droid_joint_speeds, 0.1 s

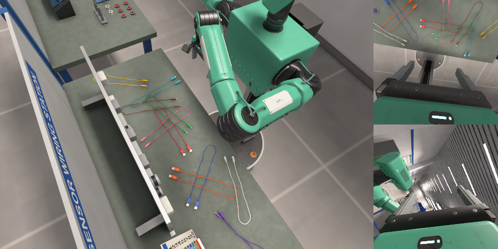R joints 26 89 22 133 45 45 29, 224 -243 834, -27 83 48, 29 -41 87, 110. L joints 108 10 -75 116 -66 98 -70, 344 -50 492, 0 0 -100, 0 -100 0, 110. Torso joints 714. Base. Camera 754 497 1216, -26 -40 -88, -87 49 3

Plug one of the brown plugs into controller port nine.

[-1.42, 0.50, 1.15, -0.05, 0.65, 0.16, -0.15, 0.00, 0.04, 0.00, 0.04, -0.05, 0.06, 0.04, -0.02, 0.00, -0.033, 0.000, 0.000, 0.00]
